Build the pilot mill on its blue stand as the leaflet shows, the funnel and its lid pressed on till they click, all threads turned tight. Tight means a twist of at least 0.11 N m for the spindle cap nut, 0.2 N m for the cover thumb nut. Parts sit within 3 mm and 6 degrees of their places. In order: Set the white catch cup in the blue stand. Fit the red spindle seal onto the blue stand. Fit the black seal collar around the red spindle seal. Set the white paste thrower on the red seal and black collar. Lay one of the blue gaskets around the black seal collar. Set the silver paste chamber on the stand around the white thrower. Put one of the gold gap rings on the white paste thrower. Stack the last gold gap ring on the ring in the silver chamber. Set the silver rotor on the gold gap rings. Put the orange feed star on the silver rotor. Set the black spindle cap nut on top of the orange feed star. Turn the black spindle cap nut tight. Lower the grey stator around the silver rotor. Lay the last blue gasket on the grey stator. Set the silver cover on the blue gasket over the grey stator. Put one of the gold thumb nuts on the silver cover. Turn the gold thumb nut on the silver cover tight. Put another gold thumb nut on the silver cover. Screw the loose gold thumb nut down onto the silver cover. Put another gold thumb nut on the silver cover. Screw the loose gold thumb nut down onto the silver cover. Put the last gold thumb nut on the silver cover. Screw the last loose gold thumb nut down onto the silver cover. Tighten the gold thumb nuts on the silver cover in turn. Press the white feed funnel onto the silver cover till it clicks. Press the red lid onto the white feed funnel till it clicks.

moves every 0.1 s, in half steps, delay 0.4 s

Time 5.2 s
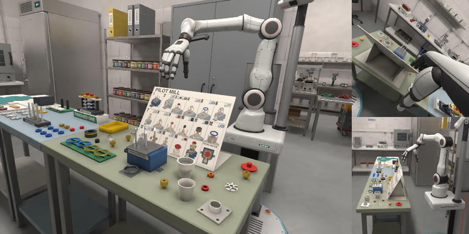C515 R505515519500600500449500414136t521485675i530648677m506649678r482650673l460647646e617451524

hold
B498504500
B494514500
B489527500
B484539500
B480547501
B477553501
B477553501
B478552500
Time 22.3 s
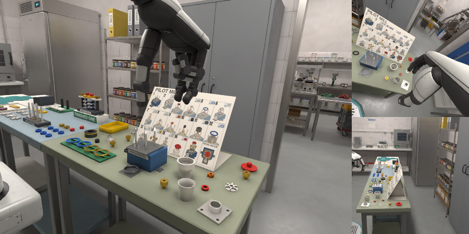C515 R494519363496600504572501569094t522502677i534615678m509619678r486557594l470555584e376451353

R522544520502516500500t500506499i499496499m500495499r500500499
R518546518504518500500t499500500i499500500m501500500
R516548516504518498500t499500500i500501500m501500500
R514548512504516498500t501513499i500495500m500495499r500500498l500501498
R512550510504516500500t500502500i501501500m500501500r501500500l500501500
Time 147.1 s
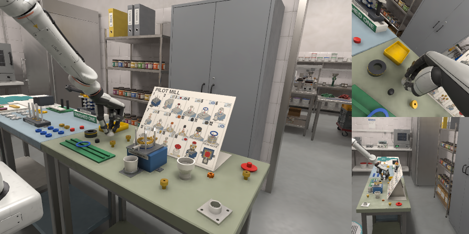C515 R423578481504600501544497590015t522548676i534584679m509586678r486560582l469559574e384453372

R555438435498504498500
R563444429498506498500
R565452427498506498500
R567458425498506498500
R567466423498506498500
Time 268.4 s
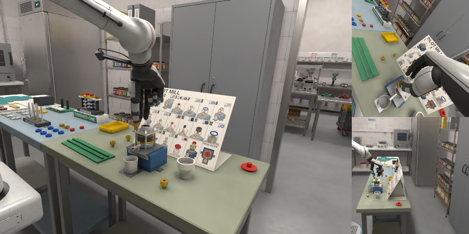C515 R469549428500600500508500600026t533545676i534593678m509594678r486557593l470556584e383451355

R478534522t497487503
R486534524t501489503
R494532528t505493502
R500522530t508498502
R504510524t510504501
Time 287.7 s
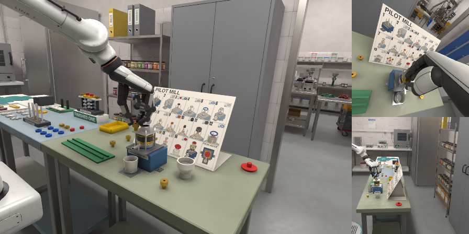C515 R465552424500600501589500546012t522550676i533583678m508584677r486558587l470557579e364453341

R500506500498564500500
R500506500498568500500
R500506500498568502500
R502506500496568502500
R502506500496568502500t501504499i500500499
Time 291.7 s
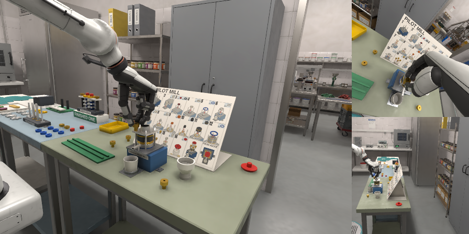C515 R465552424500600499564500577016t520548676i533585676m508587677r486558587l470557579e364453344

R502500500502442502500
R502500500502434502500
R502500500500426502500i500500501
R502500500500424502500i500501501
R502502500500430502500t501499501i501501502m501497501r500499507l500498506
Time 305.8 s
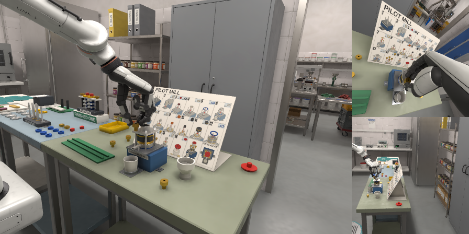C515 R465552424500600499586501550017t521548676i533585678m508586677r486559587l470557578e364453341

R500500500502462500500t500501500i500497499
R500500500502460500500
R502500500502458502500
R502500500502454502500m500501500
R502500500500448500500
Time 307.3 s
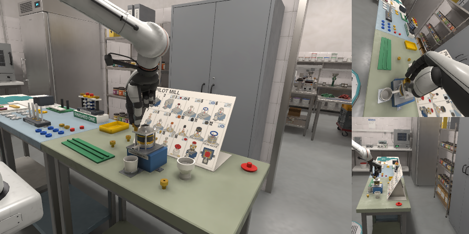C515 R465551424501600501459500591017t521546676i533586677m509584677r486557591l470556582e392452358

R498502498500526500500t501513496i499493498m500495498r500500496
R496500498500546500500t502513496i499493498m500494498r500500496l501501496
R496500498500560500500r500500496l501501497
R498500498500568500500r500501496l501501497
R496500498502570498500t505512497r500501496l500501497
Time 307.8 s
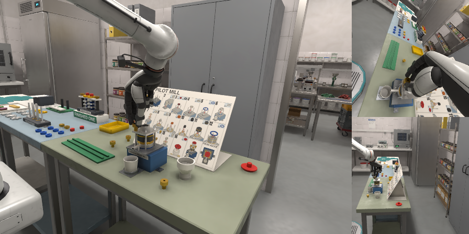C515 R466552424500600501448499585014t521548676i533586678m508582677r486557590l470556581e399454361

R496502500502566498500
R496502500500566498500t507506499i499497499m500496499r499501496l500501497
R496504500500560498500t507502500i499499500m500498499r499502498l500500499
R496504500500556498500t507502500r499501501l500499501
R496504500500550498500
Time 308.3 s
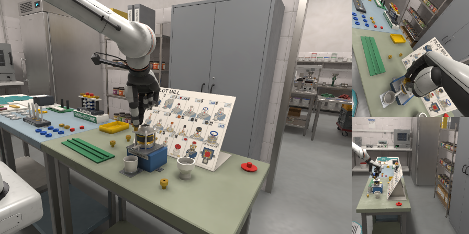C515 R465552424499600501504499600012t517550675i534584677m509582677r486558584l470558576e383451355

R496506500500544498500r500500503l501499503
R496506500500542498500
R498504500500540498500
R498504500500538500500
R498504500500536500500t501504499r500500501
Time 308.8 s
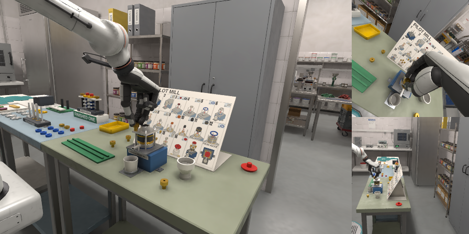C515 R465552424499600500553500585013t521549676i533584678m509583677r485559584l469557576e368452348

R498504500498536500500
R498504500498536500500
R498504500498538498500
R498504500500538498500
R498504500500542500500
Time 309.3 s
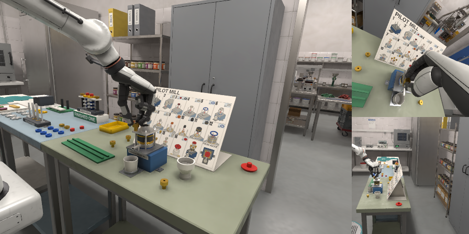C515 R465552424499600500580500560014t522548676i533584678m509583677r486559586l470557578e364453343

R498504500498550502500
R500506500498556500500
R500506500498562500500
R500504500498566500500
R500504502498568500500
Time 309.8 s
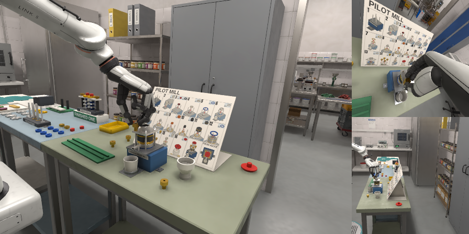C515 R465552424500600500596500526014t521549676i533584678m509584677r486559586l470557578e365453341

R500504502498568500500
R500506502498568502500
R500506502498566502500
R500506502498566502500
R500506500498566502500
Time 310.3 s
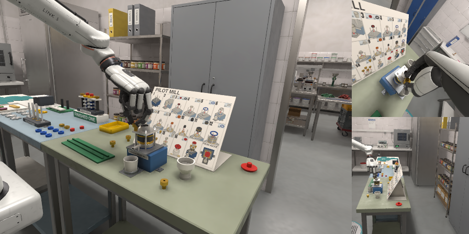C515 R465552424500600500594500467014t521548676i533584678m509583677r486559586l470557578e375451349

R498506500500556502500
R498504500500542502500
R498504500500522502500
hold
Rt501503500m500495499
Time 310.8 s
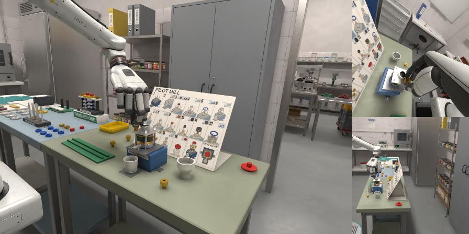C515 R465552424500600499557499418014t521548676i533583678m509584677r486559586l470557578e387453367

hold
hold
R498504500500496500500t500502500i500500499m500497499
R498502500500490500500t500501500i500499500m500499500
R498502500500480502500t500499500i500501500m500501500
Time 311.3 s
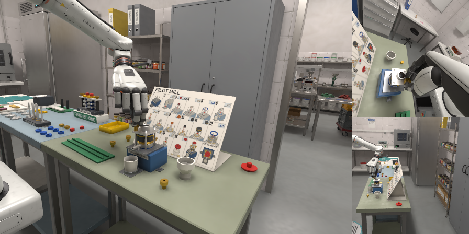C515 R465551424500600499546499411014t522548676i533584678m509584678r486559586l470557578e391454372

R498502500500466502500t500498500m500502500
R498502498500448500500t500498500i500502500m500502500
R498500498502432498500
R498498498502426500500
R498498498502424500500i500501500
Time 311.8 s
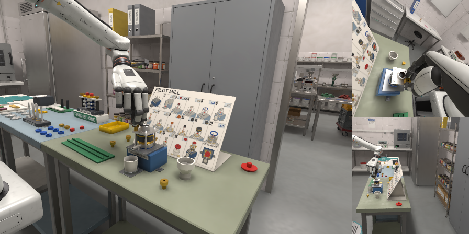C515 R465551424499600499556500417016t522547677i533585678m509585678r486559586l470557578e389453370

R498500498502426498500
R498500496502424498500
R498498498502428500500
R498498498502432500500t500500499
R498498502504442500500i500494499
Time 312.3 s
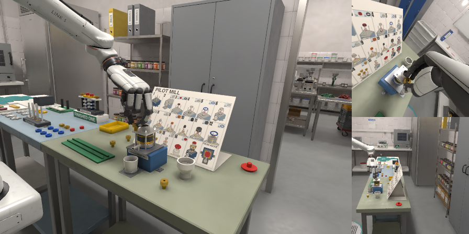C515 R465552424499600498595500468019t522546677i533586677m509587678r486559586l470557578e379451354

R496498504504452500500i501492498
R494498508504456500500i501490498
R492500510504458500500i501488497
R492500512504458500500i501487497
R488500514504460502500t500501500i502485496
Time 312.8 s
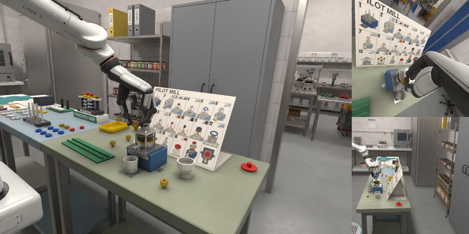C515 R466552422499600498596501528023t522545676i532593679m509587678r486559586l470557578e367452342

R486500514504460504500i503485496m500501500
R484500516504460504500i503484496
R480500518504456506500i503483495
R476502516504456508500
R474502518504454508500i504484494
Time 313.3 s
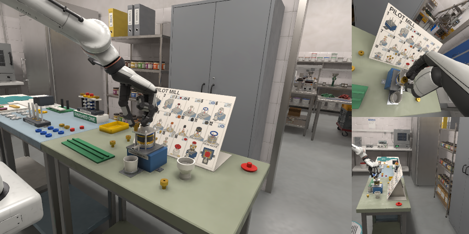C515 R467552421502600498580500560021t522546676i529592679m509586678r486559586l470557578e364453342

R470502518504452508500i504484494
R466502517506446512500i504484495
R462500515506438514500i504485495m500502501
R458502515504432514500i504485495m500503502
R480504504500424506500i502497499m500502501r500500501l500500501
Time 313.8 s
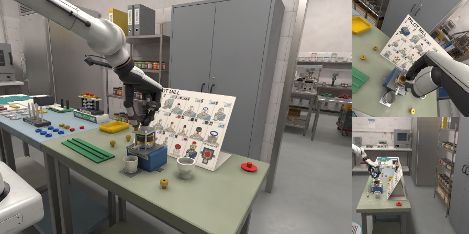C515 R470551422505600497554499584019t522547676i530588678m509586677r486559586l470557578e366452346

R502504498502422506500t500500501i501505502m500501500
R506500498502422506500i500511504
R504500500500428506500t499498501i499504504m500494500r500498507l501499506
R502502500500440504500t499498500i499506502m500495500
R500504500500456504500m500494500
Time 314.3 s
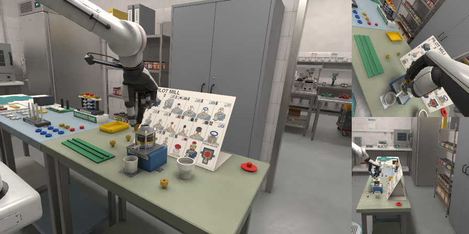C515 R464551425502600500498500600014t522546676i534575674m509588678r486559587l469557579e378451353

R500504500498472504500t500504499i499498499m500499499
Rt500510498i499494499m500497498r500501498l500500498
R500502498500506502500t501515496i499491498m500495497r500500496l501500496
R500500496500526500500t501516496i499490498m500493498r500500496
R498500498500548500500m499493498r500500496l501501496
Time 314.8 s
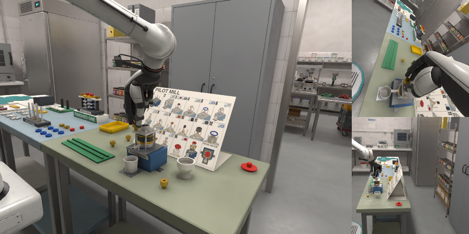C515 R465551424501600502448499585019t522544677i534586678m509584678r486557594l470556585e397453361

R498500498500562500500m499493497r500500496l501501496
R498502498500568500500t504515496i498492497r500500496
R498502498500568498500r500501496l500501497
R498500498500568498500t507515496r500501496l500501497
R498500498502566498500
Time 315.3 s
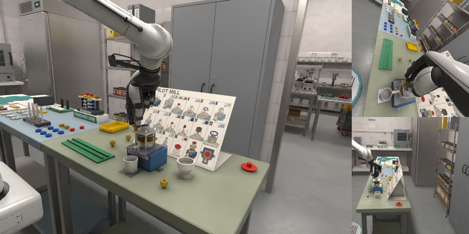C515 R465552424499600501466499594014t519547676i535583678m509582678r486557589l470557580e394453359

R500502498502560498500t510515496m499492497r499501497l500501497
R502502498500558496500
R504504498498552496500t509511497i499499500r499502498l500501498
R506504496498546496500t504506499i500502501m499491496r500502499l501500500
R508504494498544498500t500503500i500501501m498490496r500502501l501499501
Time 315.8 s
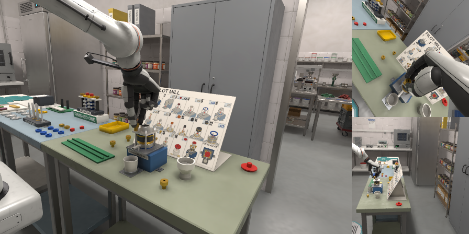C515 R464552424499600501527500596014t517548676i534580677m510587679r486558583l470558575e376451352

R510504492498542498500t498502500m498490496r500501502l501499502
R510504490498538496500t497506498i500498499m498489496
R510504486498538496500t498508497i500497499m497488496
R512504486498540498500t499509497m497487496r500500499
R512504484496540498500l500501499
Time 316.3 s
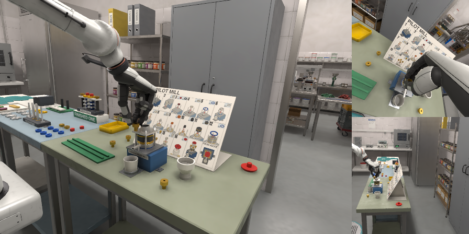C515 R463552426498600501565501576010t525552676i533579677m511589680r486560581l470558574e365452345

R510504482496542498500t499506499r500500498
R510506480494542498500t500507498i500499499m496488495
R510506480494546500500i499498499m496487495r499501498l500500499
R502508488496552502500t494505498m499490496
R500510494496558500500t491501500i500500501m500495499r500501500
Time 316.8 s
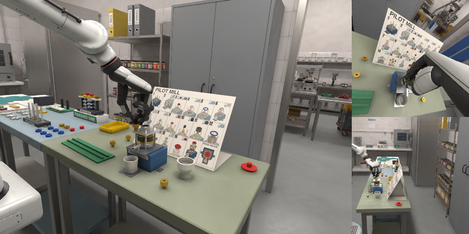C515 R463552427499600502585500553003t523556674i533575676m512587680r486560582l469558574e364453341

R500510494496564500500t494501500m500494498r500499502l501499501
R500510494496568500500t496499500i501503501m499494498r500499503l501499503
R500512496496568502500t497499500r500499503l501499503
R500512498496570502500r500499503l501499503
R498512498496570502500
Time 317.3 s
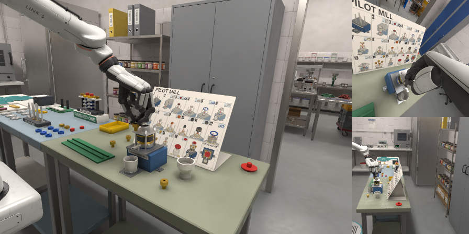C515 R465551425500600501600500505002t525556675i533575676m509584679r486561581l469559573e369452342

R498512500496568502500t500501500i500499500r500499502
R500512500498568502500t501500500i500499500r500500501
R500512500498566502500
R498512500498554504500t503501500
R498512502498542504500t503499501i500501500
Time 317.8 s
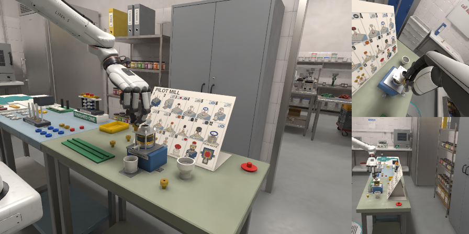C515 R465551424501600500583499444003t521556674i533577677m509583678r486559585l469557577e380451356

R498512502498524502500
Rt503499501
Rt504500500m500494497r500500499
hold
Rt504501500i499499500m500493497r500500498l500501499
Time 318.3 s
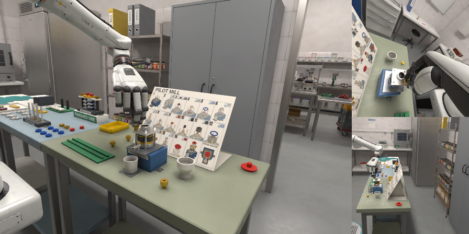C515 R465551424500600499547499412001t518557674i533576676m509583679r486559586l470557577e390454371

R498508500500498502500t503499501i500502501m500495498r500500501l501500500
R496504500500492502500t503492502i500507501m500500499r500498504l501498503
R496504500500480500500t502488503i501511502m500504500r500499507l501498506
R498504500500468500500t502486503i501511502m500505500r500499507l500500505
R498506500500450500500t501485504i500507501m500505500r500500503l500500504
R498506498500434500500t501487503i500502500m500502500r500500502
R496498496502428500500t500497501
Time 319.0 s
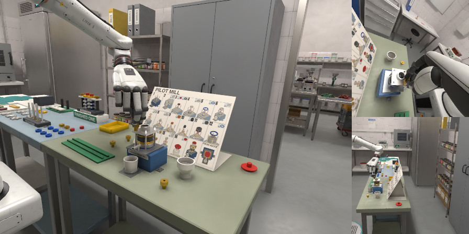C515 R465551424499600499548499413001t520558674i533577677m509584678r486558587l470556578e390454371

R498500496502426500500t500502499m500499500
R498500498502424500500
R498498498502424500500t500503499
R500496496502430498500
R498498498502432498500
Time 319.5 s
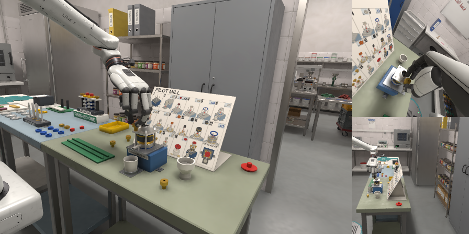C515 R465552424499600498581499441026t522541678i534588678m509589678r486557593l470555584e381451358

R498498502504440500500i500496499
R496498506504450500500
R496498508504456500500i501492498
R494498510504458500500
R492498512504458500500i503490497
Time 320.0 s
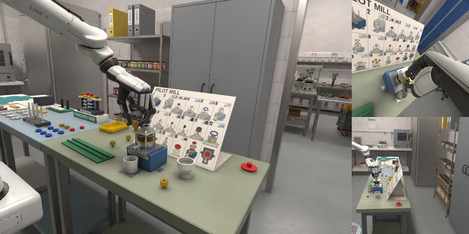C515 R465552423500600498599501513024t522545676i533592679m509588678r486557593l470555584e369452343

R490498514504458502500i504489497
R486498516504458504500i504488497
R484500518504458504500i504487497
R480500520504458504500i504487496
R476500520504456506500i504487496
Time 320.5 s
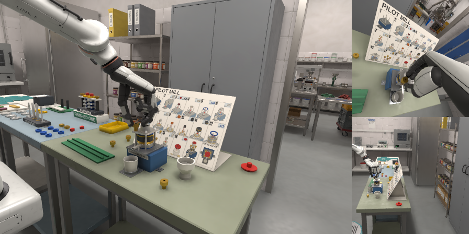C515 R467552421501600498586500551024t522545676i530593679m509588678r486557593l470555584e364453341

R472502518506454508500i505488496
R470502518506452510500m500502501
R466500519504446512500i505488496m500503501
R462500519504438514500
R458502517506434516500i505488497m500504502
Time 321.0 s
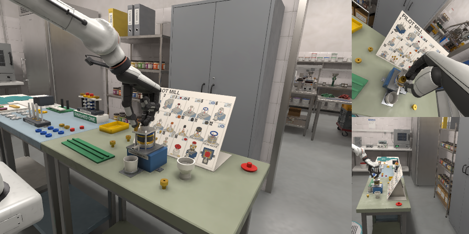C515 R469551421505600497564499577022t522545676i531590678m509586677r486557593l470555584e365452345

R452502515504424516500i506489497m500505502
R472500506502418508500i503497499m500502501
R502502498502420508500i500504501m500499499
R508502498502424508500t500499500i498502503m500495499
R504502500500438506500i497501502m500494499
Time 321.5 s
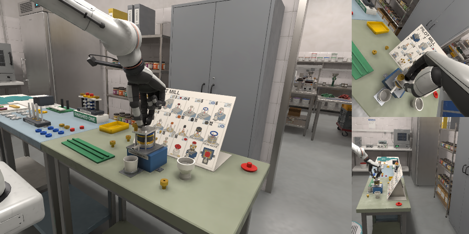C515 R469551423503600499524500597019t521545676i534583676m509588678r486557593l470555584e374451351

R500502500500454504500i498498501m500495500
R500504500500470504500i499502500m500496500
R500506500498486504500m500496500
R500504498498504502500t500504499i499497499m500499499
R500500498500522500500t501510498i499493498m500497498r500500497l501501497
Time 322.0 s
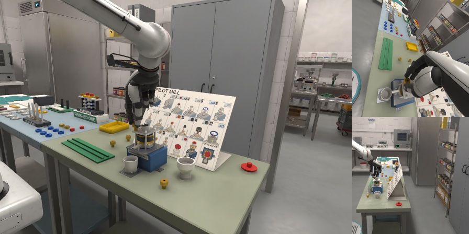C515 R465551424501600501455499590018t521544676i535582678m509586678r486557593l470555584e394453360

R498498498500544500500t501515496i498491498m500495497r500500496l501501496
R498498498500562500500i498491497m500494497r500500496
R498496498502568498500r500500496l501501496
R500496498502568498500t505513497r500500496
R500496498500568498500r500501496l500501497
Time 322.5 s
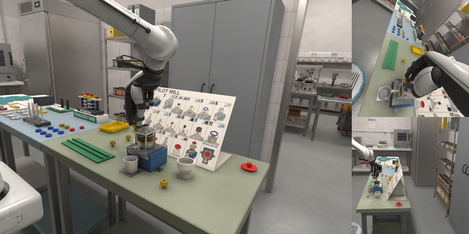C515 R465552425499600501447499585017t521545676i534584678m509583678r486557593l470555584e397454361

R500496498500566498500t507513497m499493497r499501496l500501497
R500498498502560496500
R502498498500556496500t508513497i499494499r500501496l500501497
R504498496498550498500
R506500496498544496500i499497500r500501497l500501497
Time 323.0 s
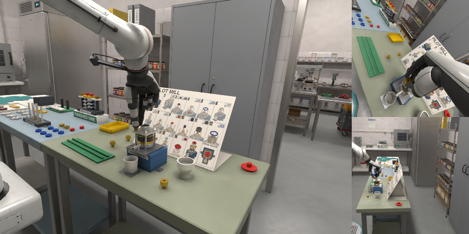C515 R465552424499600500509500600015t517547676i534582678m510585678r486558586l470557577e380451354

R508502494498542496500t501512497m498487496r499502498
R510502492498542496500
R512502490498540496500t498510497i500497499r499502499
R512502488498538496500t498509497i500496499m498486495
R512502486498538498500
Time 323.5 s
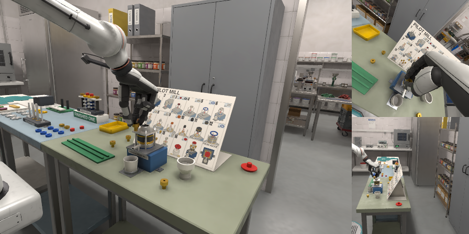C515 R463552425499600501555500584010t524550676i533576677m510588679r486559581l469559573e367452347

R512504484496540498500t499506498i500499500m497487495
R512504482496542498500m496486495l500500501
R510504480496544498500t499506498i500498499
R508506480494546500500t499507498m496487495
R508506476494552500500l501500500
